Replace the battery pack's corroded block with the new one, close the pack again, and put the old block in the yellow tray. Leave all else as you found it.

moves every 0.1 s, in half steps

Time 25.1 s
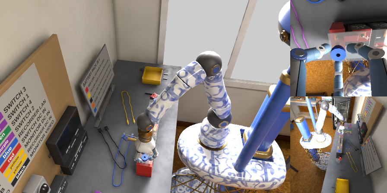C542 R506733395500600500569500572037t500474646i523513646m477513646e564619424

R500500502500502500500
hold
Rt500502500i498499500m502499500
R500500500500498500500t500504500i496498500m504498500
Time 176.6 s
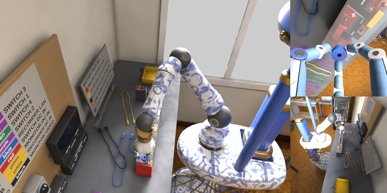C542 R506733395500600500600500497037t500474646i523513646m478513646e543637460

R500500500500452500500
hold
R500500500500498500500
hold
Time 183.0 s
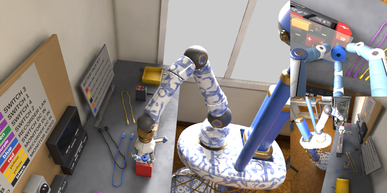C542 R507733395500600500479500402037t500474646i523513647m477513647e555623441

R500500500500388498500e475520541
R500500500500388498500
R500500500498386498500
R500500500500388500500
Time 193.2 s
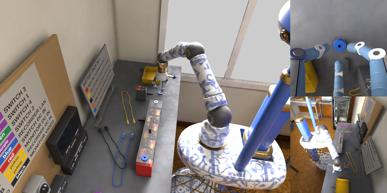C542 R533757552500600500429500429040t500472646i524514646m476514646e567649494

R498516498
R497536496
R499546496
R499542496
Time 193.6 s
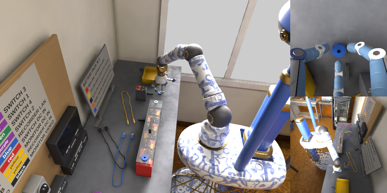C542 R532765552500600500429500429040t500472646i524514646m476514646e566652496

R500526498
hold
hold
hold
Rt500504500i496498500m504497500
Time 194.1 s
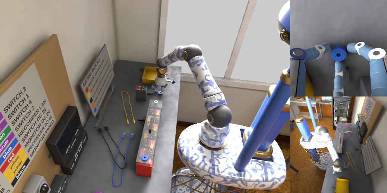C542 R532767552500600500429500429040t500472646i524514646m476514646e565654497

Rt500509500
Rt500504500i496498500
Rt500504500i496498500m504498500
Rt500503500i496498500m504498500
Rt500502500i497499499m503499499
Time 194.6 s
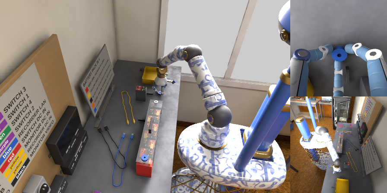C542 R532767552500600500429500429029t500479646i519511647m480511647e565653497

Rt500506498i492495496m508495496
Rt500510495i486492492m514492492
Rt500512494i485491492m515491492
Rm515493493
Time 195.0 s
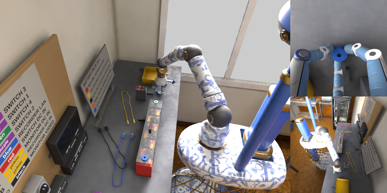C542 R532767552500600500429500429025t500481646i518510646m482510646e565654497

Rt500510495
hold
hold
R500478500
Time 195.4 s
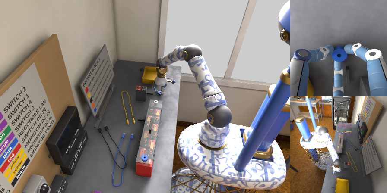C542 R532767552500600500429500429025t500481645i518510646m482510646e565654497

R499456496500496500500
R497436476500482502500
R493424454500464500500
R490420437500450500500
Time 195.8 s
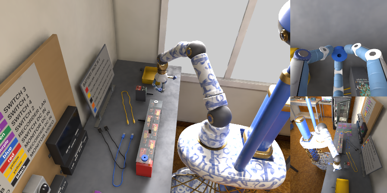C542 R532754547500600501440500420025t500481645i518510646m482510646e568644491

R486426425498442500500
R487430421498438498500
R486432419498436498500
R486432419498436500500
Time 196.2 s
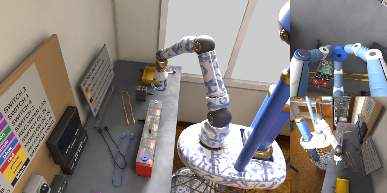C542 R529739530500600501481501402025t500481645i518510646m482510646e574631479

R487434421498438500500
R486438419498438498500
R483444414496436499500
R482458408496436499500
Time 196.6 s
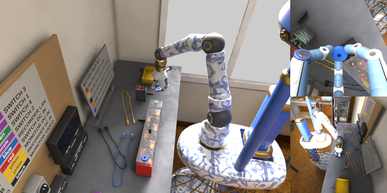C542 R526725512500600501527501404025t500481645i518510646m482510646e579621465

R485474409498442500500
R488486427498454500500
R490490449498468500500
R493496475498484500500
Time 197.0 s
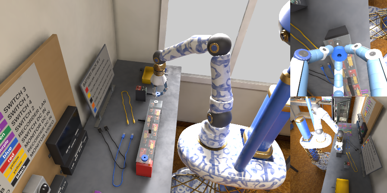C542 R523721496500600501559501419025t500481645i518510646m482510645e581617456

R498498492
hold
hold
R496518503
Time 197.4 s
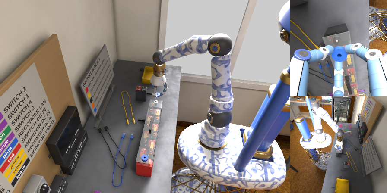C542 R523721495500600500560501420025t500481645i518510646m482510645e581617455

R493536503498500498500
R493546503
R494544503i485492492m515494493
R498532502
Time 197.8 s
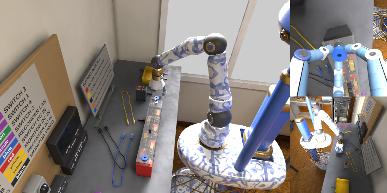C542 R522730496500600499560499420025t500481645i518510646m482510645e578620462

R500520502
R500510500
hold
hold
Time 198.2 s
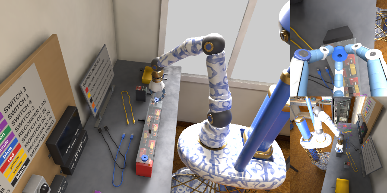C542 R522733496500600499560499420025t500481645i519511646m482511645e577621463

hold
R500502500500528500500
R500502500500562500500
R502502500502588500500
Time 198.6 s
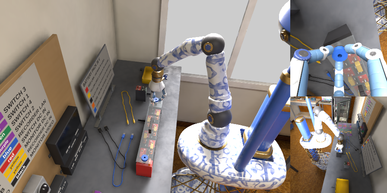C542 R522733496500600499535500406025t500481645i519510646m483511645e576621462

R502502500502606500500
R502502500500614500500
R502502500500616500500
R502502500500616500500
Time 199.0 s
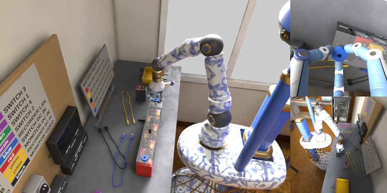C542 R522733496500600500454500411025t500481645i519510646m483511645e574620459

R502502500502616500500i483493493m513492494
R502502500502616500500
R502502500500616500500
R500502500500616500500
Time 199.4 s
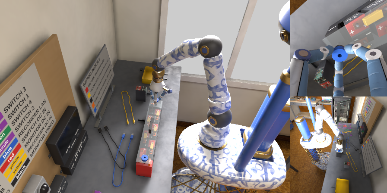C542 R522733496500600500403499477025t500481645i519510646m482511646e572620456

R500502500502614500500
R500502500502616500500
R500502500500616500500
R500502500500614500500
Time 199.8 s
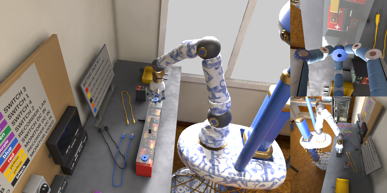C542 R522733496500600500419500559025t500481645i519510646m483510646e570619453

R500502500502614500500
R500502500502616500500
R500502500502616500500
R500502500500616500500
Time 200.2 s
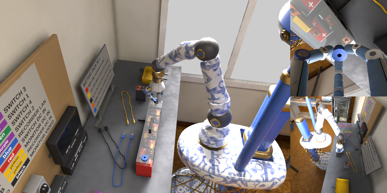C542 R522733495500600500491500600025t500481645i519510646m483510646e567619451

R500502500500616500500i483494492
R500502500502614500500
R500502500502614500500e493504493
R500502502500614500500
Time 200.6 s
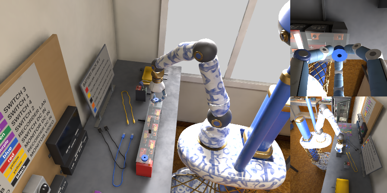C542 R522733495500600500569500573025t500481645i519510646m482510646e565620448

R500502502500616500500
R500502502500618500500
R500502502500614500500
R500502502502602500500
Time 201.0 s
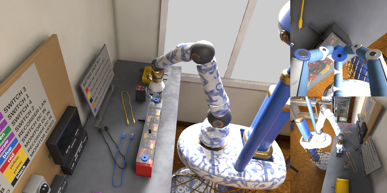C542 R522733496500600500600500497025t500480645i518511645m482510646e563621446

R500502500502584498500
R500500500500550500500
Rt501510496m515495493
hold
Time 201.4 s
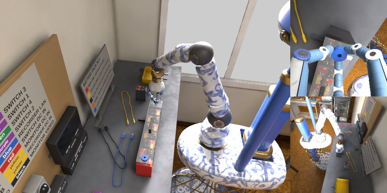C542 R521733496500600500595500468025t500481645i518511645m482510646e561621445

hold
hold
R502502500500490498500t500507497i489495495m511496495
R502502500500478498500t500502499i497498499m503499499
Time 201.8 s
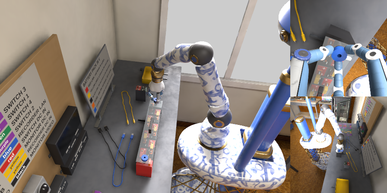C542 R521733496500600500596500473025t500481645i518511645m481510646e561621445

R502502500500464500500t500499500i501500500m500501500
R502502500500448500500t500499500i501500500m499501500
R500502500498422500500t500498500i502501500m499502500
R500500502498398500500t500498500i502501500m499502500
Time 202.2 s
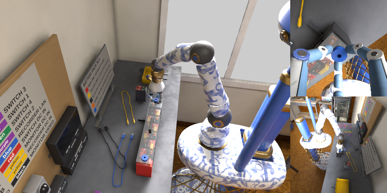C542 R522733496500600500598500520031t500478645i520512646m479511646e562621446

R500498502500388500500
R500500500500386500500
R500500500498388500500
R500500500498388500500
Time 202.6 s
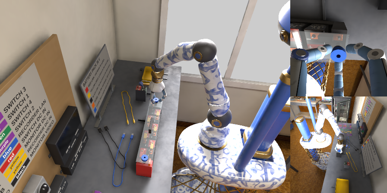C542 R522733496500600500549500587032t500477645i521513646m479512646e565620449

R500500500498388500500t500499500m499501500
R500500500500388500500
R500498502500386500500t500499500
R502498500498386500500t500498500i501500500
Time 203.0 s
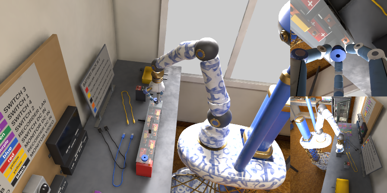C542 R522733496500600501467499594034t500476646i521513646m478513646e567620451

R502500500498388498500t500498501i501500501m499500500
R500500502500388498500
R498500500498386500500i501501501
R500500500498388500500
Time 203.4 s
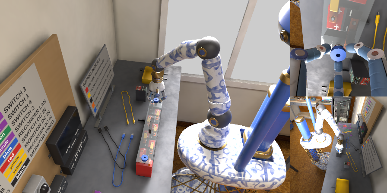C542 R522733496500600500407500538036t500474646i522513647m477513646e569620453

R502500500498388500500
R500500500500388500500
R500500500500386500500
R500500500498386500500
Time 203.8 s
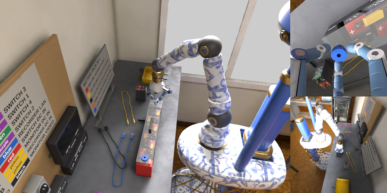C542 R522733496499600500410500456037t500474646i522513647m477513646e572620456

R500500500498388500500e514502520
R500500500500386500500
R500498500500386500500
R500498500500386500500
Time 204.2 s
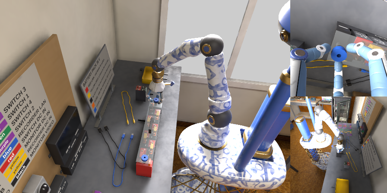C542 R522733496500600500474500403037t500474646i522513647m477513646e574620459

R500500500500388500500
R500500500498390500500
R500500500498400500500
R500500500500418500500
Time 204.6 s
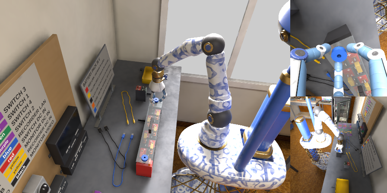C542 R522733496500600499549500413037t500474646i522513647m477513646e577621462

R500500498500454500500
R500500500500484500500
hold
hold
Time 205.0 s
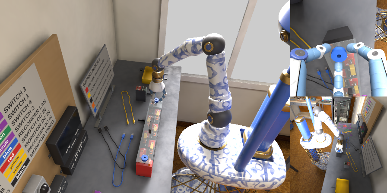C542 R522733496500600500561500420037t500474646i522513647m477513646e577621463

hold
Ri499499500
R500500500500502500500t500505500i495497500m504498500
R500500500500506500500
R500500500500518500500t500505500i495497499m504498500
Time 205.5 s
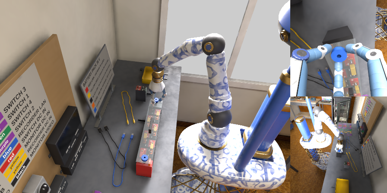C542 R522733496500600500559500419030t500478646i519512647m479512646e577621463

R500498500500536500500t500505500i496497499m504498500
R500498500500570500500t500503499i495497498m504498499
R500500498502600500500t500508496i487494494m511493495
R500500498502612500500t500514493i480490489m517489490
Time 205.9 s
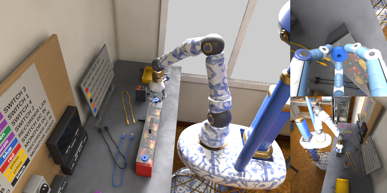C542 R522733496500600500514500401027t500479647i519510647m482511647e575620461

R500500500500616500500t500515493i479490489m517489490
R500498500500616500500
R500498500502616500500m516491491
R500498498502616500500
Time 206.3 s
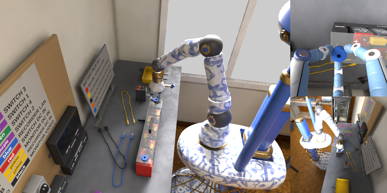C542 R522733496500600500433500425025t500480646i518510646m482510646e573620457

R498498498500618500500
R498498500500618500500
R498498500502616500500
R498498500502616500500
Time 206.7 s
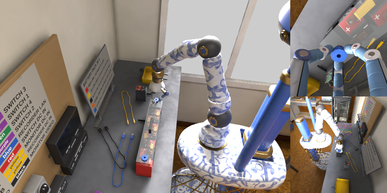C542 R522733496500600500400500503025t500480646i518509646m482509646e570620455

R498498500502616500500
R498498500502616500500
R498498500502616502500
R498498500502616502500
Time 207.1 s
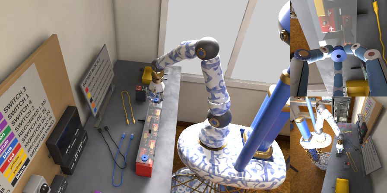C542 R522734496500600500439500579025t500480646i518509646m482509646e568620452

R500498500500614500500
R500498502500616500500e495500495
R500498502502616500500
R500498502502618500500
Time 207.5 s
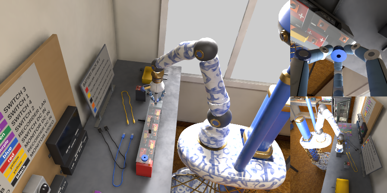C542 R522734496500600500520500598025t500480646i517510646m482509646e566620450

R500498502502618500500
R500498500502616500500
R500498500502616500500
R500498500502616500500
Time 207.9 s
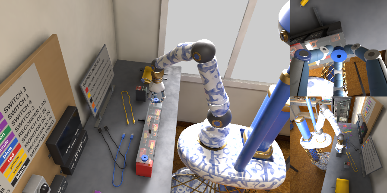C542 R522734496500600500588500547025t500480646i517510646m482510646e563620448

R502496500502612500500
R502496500500602500500
R502498500500582500500
R502496500500550500500
